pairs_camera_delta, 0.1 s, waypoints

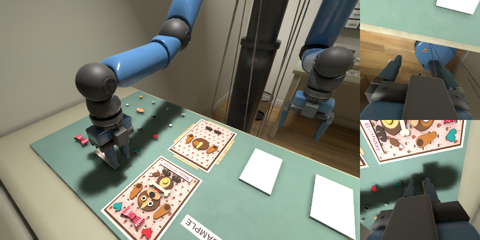R -167 103 491, 0 80 60, -60 48 -64, 28. L 387 33 585, -1 81 59, -80 -36 47, 94. Base. Camera 423, 1 -81 -59

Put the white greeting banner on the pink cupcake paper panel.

R: position x=-9 y=+7 z=-1 rotation rx=-0.2 ry=-0.2 rz=+0.3 | L: position x=+0 y=-1 z=+0 rotation rx=+0.3 ry=-0.1 rz=+0.2 | base forward=+0 left=+0 turn_left=+0.0
